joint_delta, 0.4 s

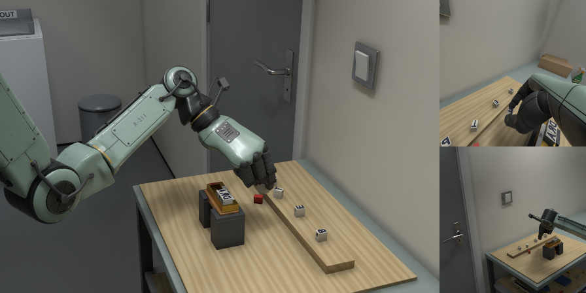R joints -27 17 95 -47 -95 98, 654 111 112, 41 1 -91, 25 -96 10, 5, tips 19 39 148, 22 74 150, 8 54 76, -13 51 67. Torso joints 694. Base. Camera 151 -805 676, 37 83 -42, 91 -40 1

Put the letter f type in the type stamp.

R538357717623668210495t501509498i501491497m500500500r500500500 B500500500
